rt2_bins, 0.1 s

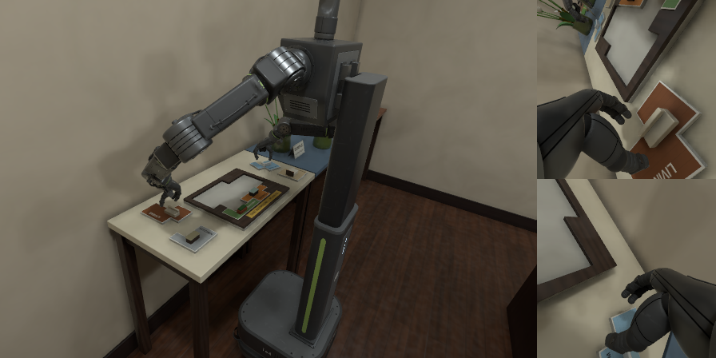R 355 -209 89, -2 -11 -99, 95 32 -5, 50, tips 12 8 104, 20 71 105, 6 71 105, -8 34 55, -18 33 50. L 451 312 61, 32 10 -94, -4 100 9, 52, tips 13 -7 105, 20 -72 105, 5 -72 106, -8 -34 56, -18 -33 50. Base. Camera -329 949 712, 43 -77 -48, -85 -52 8

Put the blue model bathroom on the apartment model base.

0 133 116 127 118 129 104 95 128 128 128 128 128 128 128 128 128 128 128 128 128 128 128 128 128 128 128 128 128 92 128 128 128 128 128 128 128 128 128 128 128 128 128 128 128 128 128 128
